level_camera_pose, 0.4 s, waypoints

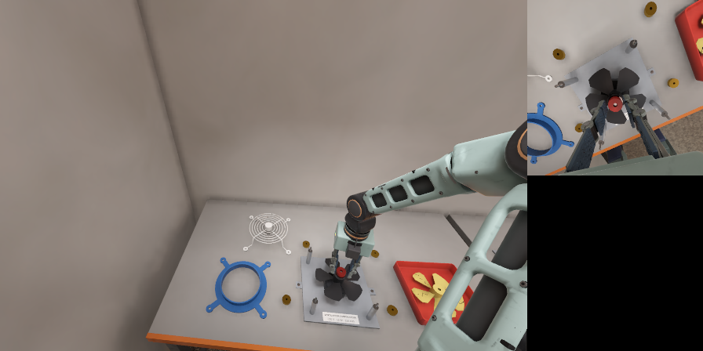R 252 652 389, 0 100 -1, 95 0 -31, 37. Base. Camera 1574, 0 59 81, 100 0 0
R563663347500600499595500469037 B500500500

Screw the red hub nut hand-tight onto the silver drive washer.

R563663347500600499599499489020
